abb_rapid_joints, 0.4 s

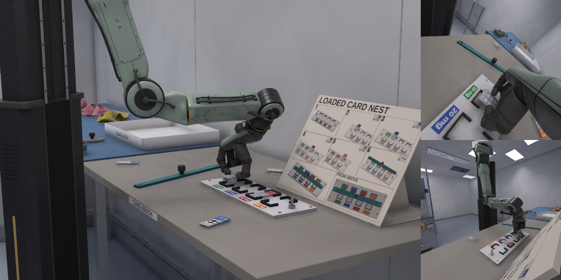R joints -36 10 82 35 -107 -110, 325 305 879, -1 1 -100, -88 48 2, 16, tips 23 32 128, 23 80 130, 8 53 78, -13 51 69. Torso joints 816. Base. Camera 976 -1319 1326, -40 90 -19, 91 41 -1
MoveAbsJ [-35.6,9.9,81.5,35.2,-106.7,-110.0], vmax, fine, tool0;
g_MoveTo 15.6;
Set_thumb [22.7,31.7,128.4];
Set_index [23.1,79.7,130.2];
Set_middle [8.2,53.1,77.6];
Set_ring [-13.3,50.7,68.8];
Set_torso [815.9];
Set_base [0.0,0.0,0.0];

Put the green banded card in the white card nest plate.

MoveAbsJ [-35.5,10.0,79.7,34.9,-105.3,-111.2], vmax, fine, tool0;
g_MoveTo 12.3;
Set_thumb [23.2,33.4,127.0];
Set_index [24.0,75.6,128.5];
Set_middle [8.2,53.1,77.5];
Set_ring [-13.2,49.9,69.3];
Set_base [0.1,0.0,0.0];
